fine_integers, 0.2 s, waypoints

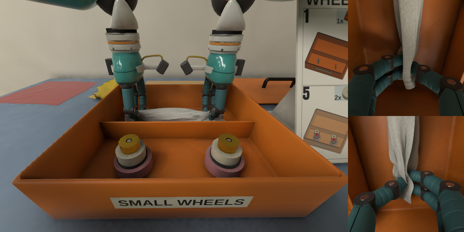R 483 -97 26, 3 0 -100, 100 0 3, 0, tips 0 -6 144, 12 10 146, -12 11 146. L 480 94 28, 2 0 -100, -100 -1 -2, 1, tips 0 11 144, 12 -6 144, -12 -8 145. Base. Head 0 32. Camera 197 0 199, 85 0 -53, 0 -100 0
48292,-9740,2574,22072,22070,251,0,0,-602,14383,1151,988,14553,-1152,1055,14565,48040,9434,2767,-22221,21933,-230,84,0,1071,14399,1152,-632,14423,-1151,-816,14469,0,0,0,-11,5598

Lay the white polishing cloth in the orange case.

48293,-9838,2448,22097,22062,207,2556,0,-2416,14578,1152,2343,14652,-1151,2312,14664,48129,9473,2703,-22221,21924,-198,2609,0,2421,14547,1152,-2298,14669,-1151,-2330,14668,23,20,4,13,5596
